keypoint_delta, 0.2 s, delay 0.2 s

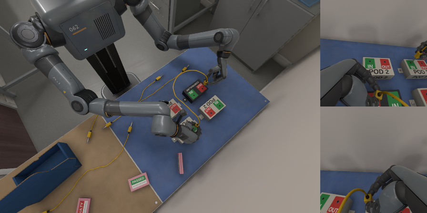R 164 689 141, 47 70 54, 58 22 -78, 3, tips 18 33 123, 25 59 125, 6 45 63, -14 43 56. L 250 685 383, -66 69 -31, -68 -36 64, 1, tips 11 -32 122, 24 -55 124, 6 -45 63, -14 -43 56. Base. Camera 800, -1 94 33, 100 1 0

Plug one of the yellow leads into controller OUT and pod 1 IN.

R496506498507502493502498500t501510497i499490496m500500500r500500500 L500509497503501495497497501t508477492i498521489m500500500r500500500 B500500500
